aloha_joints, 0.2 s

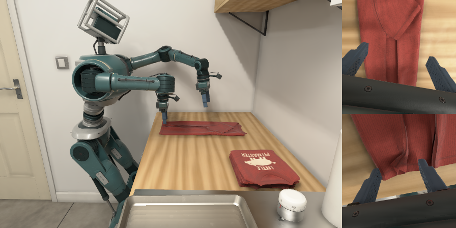R joints 86 -2 -103 96 -99 78 -76, 341 98 874, 6 1 -100, -6 -100 -1, 64. L joints 107 8 -112 66 107 -72 38, 579 22 1002, 17 -4 -99, -27 -96 -1, 100. Torso joints 394. Base. Camera 400 -1156 1329, -2 95 -32, 100 1 -1
[1.868, 0.139, -1.963, 1.148, 1.875, -1.258, 0.664, 0.91, 1.507, -0.042, -1.791, 1.684, -1.726, 1.365, -1.329, 0.59, 0.394, 0.000, 0.000, 0.000]

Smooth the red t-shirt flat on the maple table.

[1.868, 0.139, -1.963, 1.148, 1.875, -1.258, 0.664, 0.91, 1.497, -0.044, -1.801, 1.678, -1.737, 1.356, -1.329, 0.59, 0.394, 0.000, 0.000, 0.000]
